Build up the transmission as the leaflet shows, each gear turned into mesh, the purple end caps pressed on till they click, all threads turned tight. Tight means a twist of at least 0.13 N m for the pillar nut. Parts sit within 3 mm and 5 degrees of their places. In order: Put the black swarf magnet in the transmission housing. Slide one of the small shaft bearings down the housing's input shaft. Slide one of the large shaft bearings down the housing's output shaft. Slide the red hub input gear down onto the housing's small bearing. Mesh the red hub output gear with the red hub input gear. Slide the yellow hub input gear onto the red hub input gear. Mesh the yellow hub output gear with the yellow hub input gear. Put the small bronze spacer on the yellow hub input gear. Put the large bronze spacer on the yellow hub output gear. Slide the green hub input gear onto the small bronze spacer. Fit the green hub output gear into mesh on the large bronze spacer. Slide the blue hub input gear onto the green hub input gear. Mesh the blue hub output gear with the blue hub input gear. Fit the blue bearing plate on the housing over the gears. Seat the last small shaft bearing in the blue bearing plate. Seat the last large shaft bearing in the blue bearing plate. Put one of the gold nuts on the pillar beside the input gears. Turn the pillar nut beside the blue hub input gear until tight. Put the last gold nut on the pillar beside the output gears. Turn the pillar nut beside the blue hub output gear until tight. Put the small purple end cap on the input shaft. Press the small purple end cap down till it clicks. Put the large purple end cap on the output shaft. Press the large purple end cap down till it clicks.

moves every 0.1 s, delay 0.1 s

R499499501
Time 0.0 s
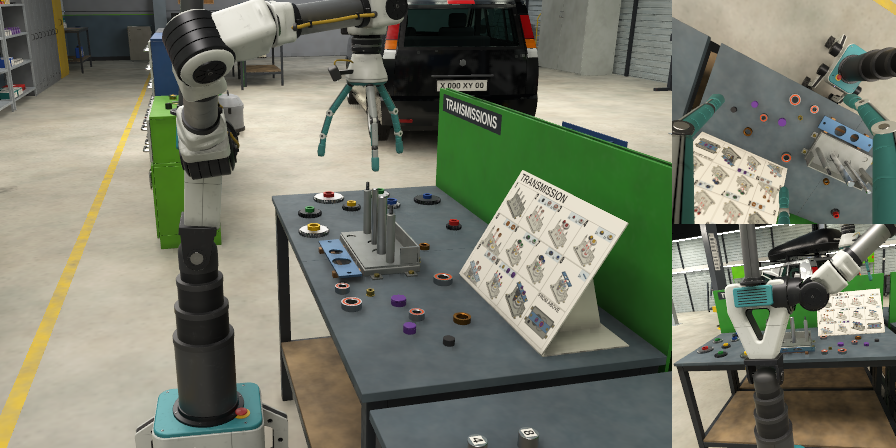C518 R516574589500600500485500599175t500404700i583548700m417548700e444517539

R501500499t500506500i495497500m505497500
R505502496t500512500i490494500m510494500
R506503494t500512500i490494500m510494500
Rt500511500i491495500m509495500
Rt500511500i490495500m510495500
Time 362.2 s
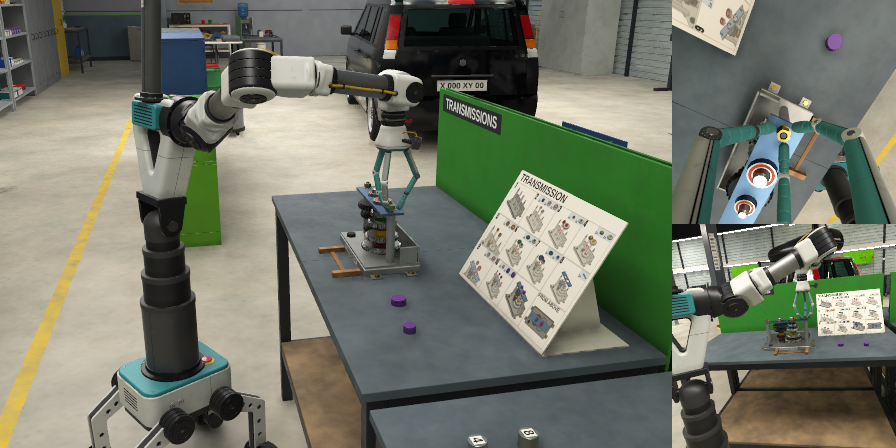C518 R536621652500600500403500477025t500481699i517509699m484509699e456536610

R499499500500429500500
R498499500500429500500
R498498500500429500500
R498498501500429500500
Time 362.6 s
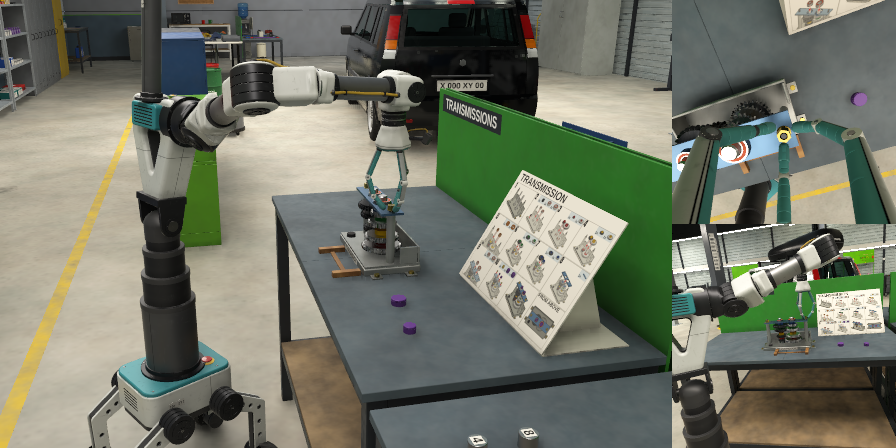C518 R536621652500600500449500414025t500481699i517509699m484509699e457542608

R499498501500429500500
R499499500500429500500
R499499500500428500500e504517496
R498499500500428500500t500503500i498499500m502499500
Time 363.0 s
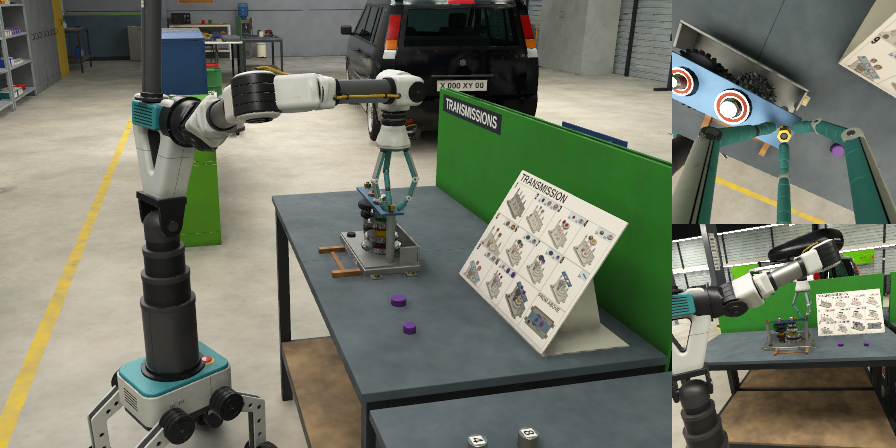C518 R536621652500600500527500404025t500481699i517509699m484509699e458546607

R498499500500428500500t500505500i496498500m504498500
R498498500500433500500t500505500i496498500
R498498501500451500500t500505500i496498500m504498500
Rt500499500i496498500m504498500
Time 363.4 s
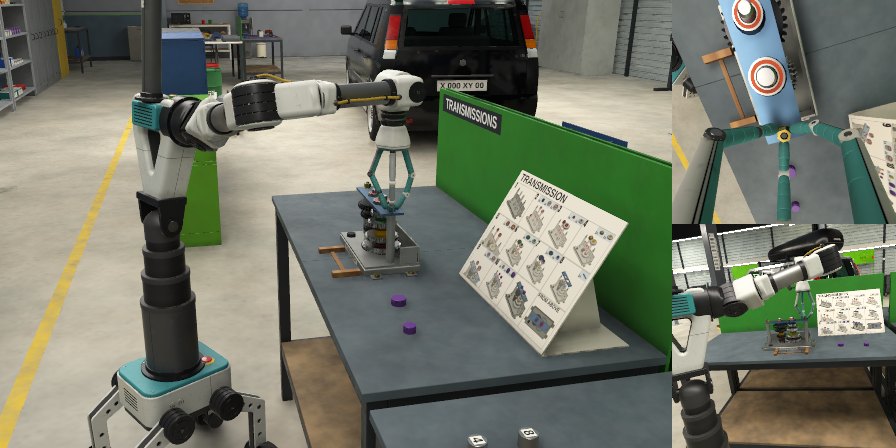C518 R536621652500600500587500451017t500486700i513508700m487508699e459550605

R499499500500490500500t500498500i495497500m499500500
Rt500505498i495497498m505497498
Rt500514496i486492494m514492494
Rt500518494i480488490m521488491
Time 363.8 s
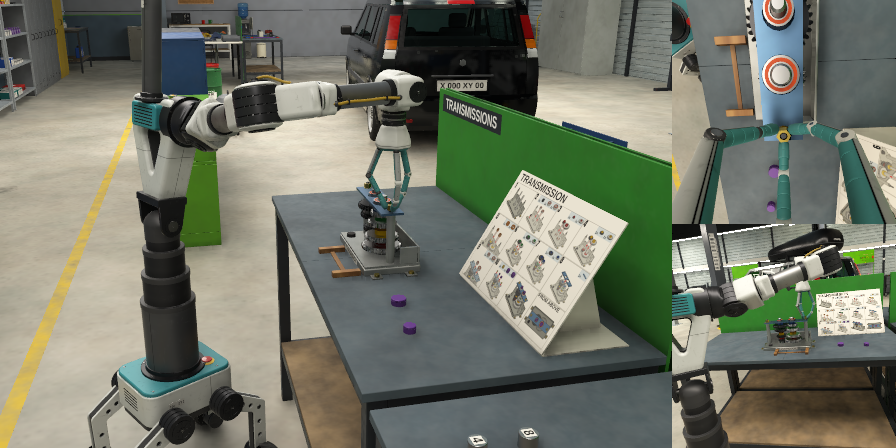C518 R536621652500600500594500465013t500487699i511506699m488507699e459551605

R498498500500512500500t500514495i483490492m516490493
R498498500500534500500
R498498500500554500500e500496501
R498498500500566500500i483491493
R498498500500570500500t500515495i481489491m518489492
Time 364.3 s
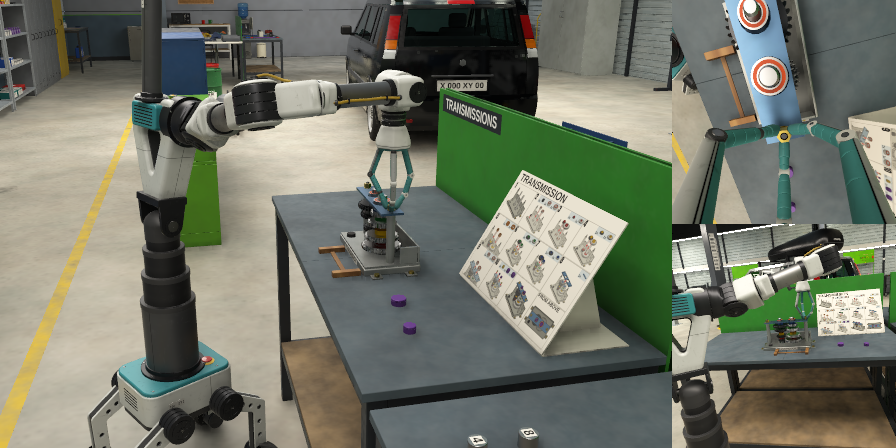C518 R536621652500600500580500440012t500488699i511506699m489507699e459550606

R498498500500571500500t500512496i483491493m516490494
R498498500499572500500t500514495i480489491m518489492
R498498500500572499500t500516494i478488490m520487491
R498498500500572500500t500518493i476487489m522486490e500490504
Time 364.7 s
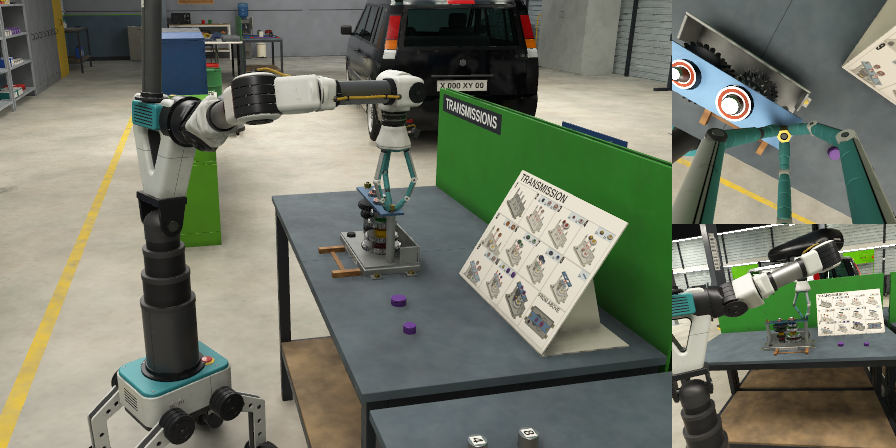C518 R536621652500600500514500401012t500488699i511506699m490507699e458546606

R498498500500571499500
R498498500500571500500t500513496i483492493m515490494
R498498500500571500500t500515495i480490491m517489492
R498498500500572500500t500513496i483492493m515490494
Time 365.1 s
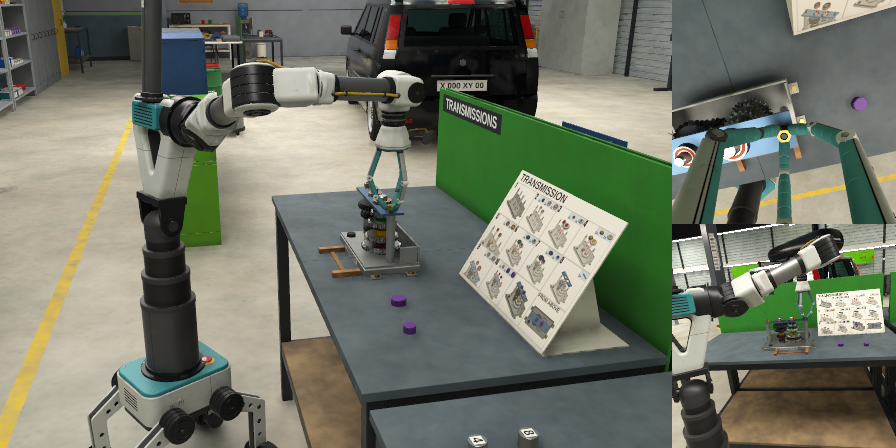C518 R536621652500600500430500428011t500488699i511506699m489507699e457540608

R498498500500572500500t500514495i481491492m516490493e500486507
R498498501500572500500t500513496i483492493
R498498501500571500500t500515495i481490492m518489492
R498498501500571500500t500513495i483492493m516491493
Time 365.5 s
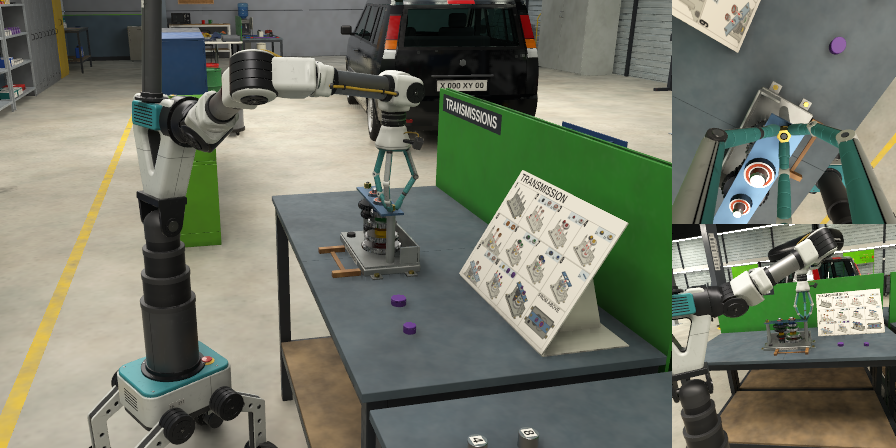C518 R536621652500600500400500491012t500488699i510506699m489507699e457536610

R498498501500571500500
R498498501500572500500
R498498501500572500500t500513496
R498498501500572500500
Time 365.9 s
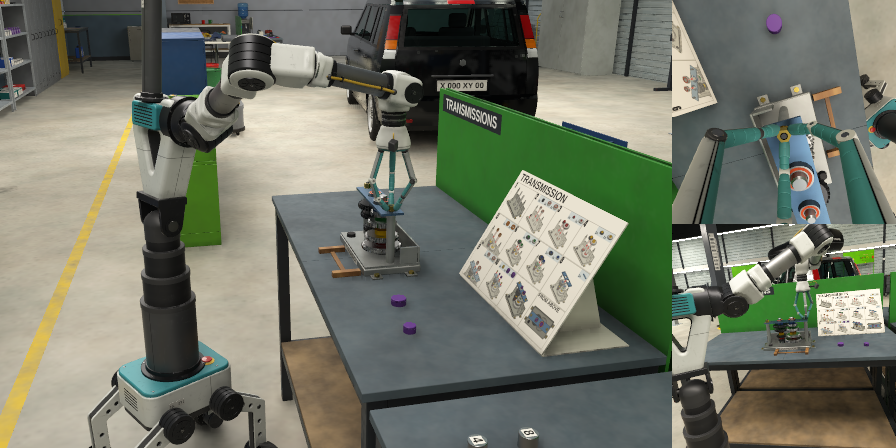C518 R536621652500600500425500566012t500488699i511506699m489507699e456528614

R498498501500571500500t500514495i482491492m517490492e502479517
R498498501500571500500t500513495i483492493m515491493
R498498500500571500500
R498498500500571499500t500515495i481491492m518489492
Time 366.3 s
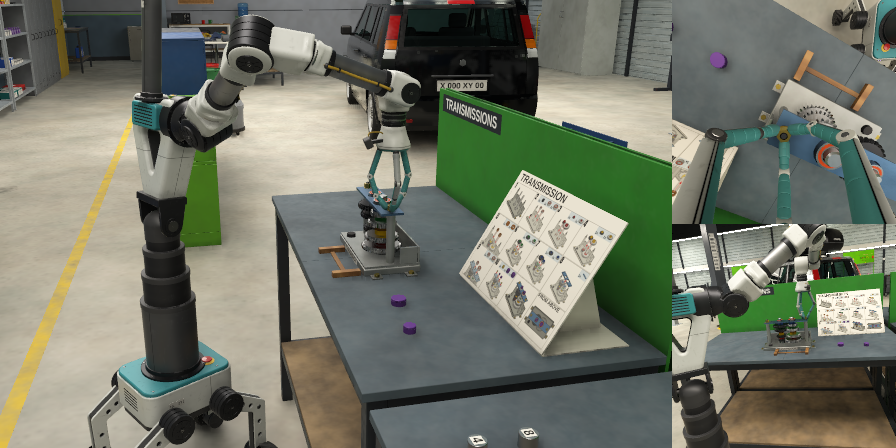C518 R536621652500600500495500600012t500488699i510506699m489507699e455520621

R499498500500572499500t500513496i484492494m516491494
R499498501500560499500t500506498i492496497m508495497e505483521
R499498501500538500500t500499500i500499500m500499500
R499498500500517500500t500499500i501500500m499500500
